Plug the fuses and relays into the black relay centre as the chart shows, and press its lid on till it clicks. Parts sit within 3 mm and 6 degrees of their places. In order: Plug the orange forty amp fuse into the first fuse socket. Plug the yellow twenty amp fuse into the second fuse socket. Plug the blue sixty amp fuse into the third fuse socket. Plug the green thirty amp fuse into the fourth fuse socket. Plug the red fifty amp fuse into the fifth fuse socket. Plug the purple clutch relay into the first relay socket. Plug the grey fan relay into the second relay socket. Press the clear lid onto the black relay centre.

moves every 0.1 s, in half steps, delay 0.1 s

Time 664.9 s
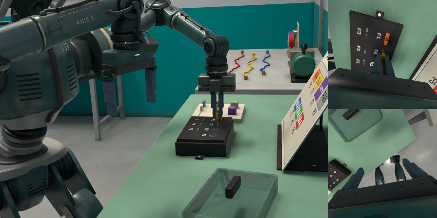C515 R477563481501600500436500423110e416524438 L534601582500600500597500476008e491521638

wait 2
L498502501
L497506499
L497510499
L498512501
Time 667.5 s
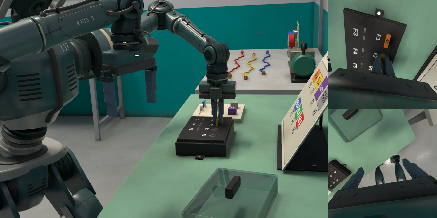C515 R477563481501600500436501423110e416524438 L534607582500600501597500475008e493525638

hold
L500500500500500500500
hold
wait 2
L500500500500500500510
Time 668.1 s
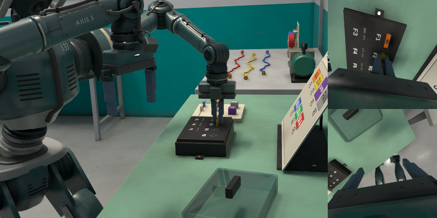C515 R477563481501600500436500423110e416524438 L534607582500600501597500476008e493525638

hold
hold
hold
L501500502500500500506
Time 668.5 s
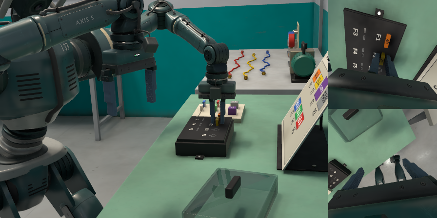C515 R477563481501600500436500423110e416524438 L534607582500600501597500476018e493525638

L502482506
L500456514
L497452545
L495470583
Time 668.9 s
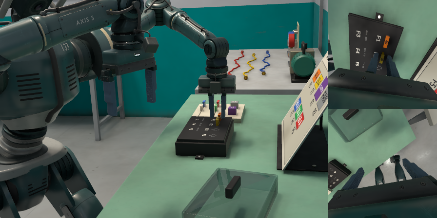C515 R477563481501600500436500423110e416524438 L534601584500600501597500476024e491521639

L496488606
L496498613
L496500613
L496500613
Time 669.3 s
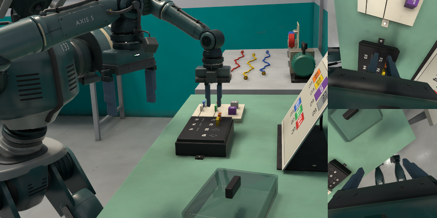C515 R477563481501600500436501423110e416524438 L533598606500600500597500476024e478511642

L495500614
L495500614
L495500611
L498500612
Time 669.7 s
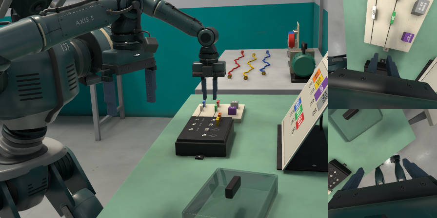C515 R477563481501600500436501423110e416524438 L532598633501600500597500476024e467509646

L497502610
L496500613
L496504609
L497510603
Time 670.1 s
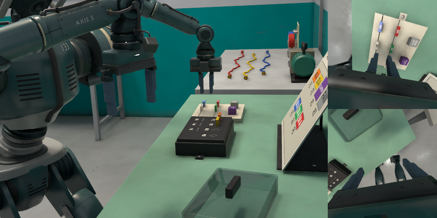C515 R477563481501600500436501423110e416524438 L531599656500600500597500476024e463513649

L497524582
L498538559
L499540532
L500532514
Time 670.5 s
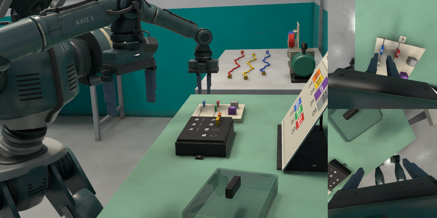C515 R477563481501600500436501423110e416524438 L530605669500600500597500476024e465518651

L499518503
hold
hold
hold
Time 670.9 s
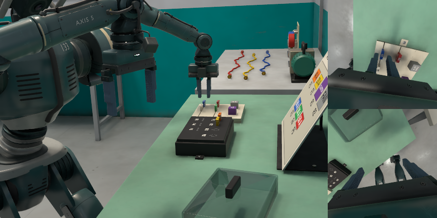C515 R477563481501600500436500423110e416524438 L530607670500600501597500476024e466519652

hold
L500518500499500498500
L499536498
L499540498
L498530501
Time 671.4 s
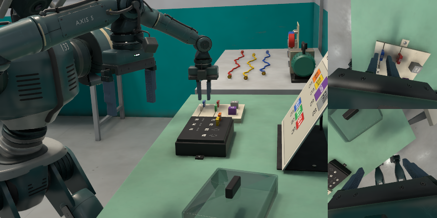C515 R477563481501600500436500423110e416524438 L530612669501600500597499476024e467521652

L498516501
hold
L500500500
L500500500500502500476
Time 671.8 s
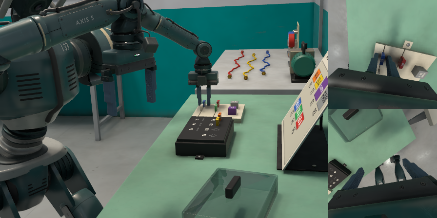C515 R477563481501600500436500423110e416524438 L530615669501600500597499476024e467522652

hold
hold
hold
hold
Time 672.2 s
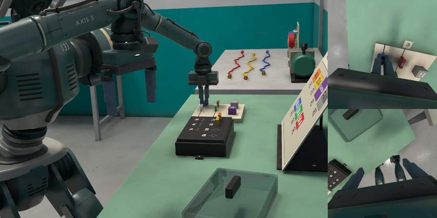C515 R477563481501600500436500423110e416524438 L530615669501600500597499475008e467522652

hold
L500496500
L500474500
L500448500
L501420490
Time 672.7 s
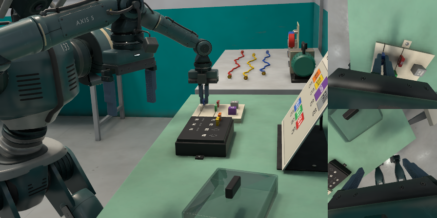C515 R477563481501600500436500423110e416524438 L530612670501600500597499475008e467521652

L497410473
L494422444
L492448416
L491476400
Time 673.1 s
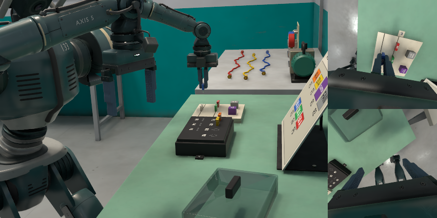C515 R477563481501600500436500423110e416524438 L529595661501600501597499475008e461513650

L490492396
L489500394
L490500391
L490500391
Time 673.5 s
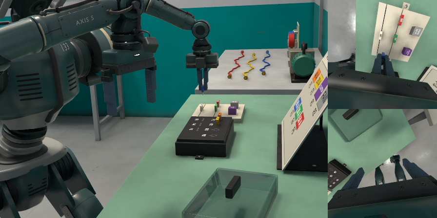C515 R477563481501600500436500423110e416524438 L527593640501600501597499475008e459507647

L490500391
L490500391
L490500391
L490502396e539492479
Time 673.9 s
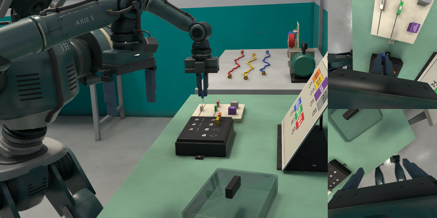C515 R477563481501600500436500423110e416524438 L525593617501600501597499475008e463504644

L490508406
L493522428
L496536455
L499536477
